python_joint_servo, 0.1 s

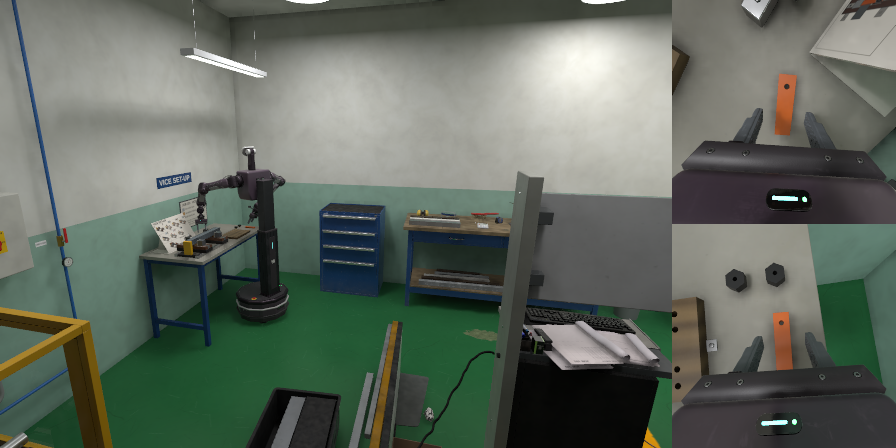R joints 52 70 -109 111 -4 -31 -96, 400 -255 66, 48 15 -86, 30 -95 -1, 60. L joints 79 25 -124 59 -61 10 89, 517 274 65, -14 11 -98, 63 78 0, 60. Torso joints 882. Base. Camera -2577 2443 1052, 55 -80 -25, -83 -56 0
right.servo_j([0.903, 1.224, -1.900, 1.941, -0.075, -0.536, -1.671])
right.gripper.move(0.060)
left.servo_j([1.375, 0.440, -2.165, 1.023, -1.068, 0.173, 1.561])
left.gripper.move(0.060)
torso.move(0.882)
base.move(0.000, 0.000, 0.000)

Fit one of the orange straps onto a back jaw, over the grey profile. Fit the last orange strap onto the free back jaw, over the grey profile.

right.servo_j([0.895, 1.210, -1.901, 1.925, -0.066, -0.534, -1.673])
left.servo_j([1.364, 0.435, -2.166, 1.008, -1.060, 0.174, 1.556])
